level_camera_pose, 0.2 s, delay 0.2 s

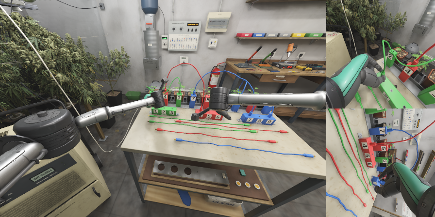R 301 323 400, 71 71 0, 0 0 100, 12, tips 15 28 125, 16 66 125, 6 44 74, -10 40 66, -22 39 60. L -46 364 574, 31 73 61, 87 3 -49, 2, tips 15 -35 124, 16 -58 126, 7 -46 63, -10 -43 56, -22 -42 51. Base. Head 0 28. Camera 451, 0 58 81, 100 0 0
R575581350571571500500500600012t500500500i500500500m500500500r500500500l500500500 L488591393531573561587503451002t500500500i500500500m500500500r500500500l500500500 B500500500 E500500

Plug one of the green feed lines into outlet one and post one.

Ri501500500m500499500 L488592394531573561587503451000t501486495i502515495r500501500l501500500
